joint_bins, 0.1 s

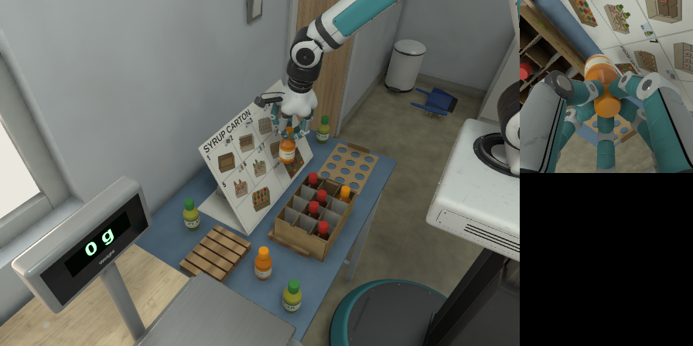R joints -11 19 116 -8 37 109, 552 79 270, 14 -6 -99, -3 -100 5, 19, tips 0 -18 146, 17 -6 146, 10 15 146, -11 14 146, -16 -5 145. Torso joints 794. Base. Camera 201 803 870, 38 -62 -69, -85 -53 1

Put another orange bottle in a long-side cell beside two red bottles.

123 128 138 122 120 142 7 128 128 128 128 128 127 129 128 128 129 129 128 128 128 128 128 128 128 128
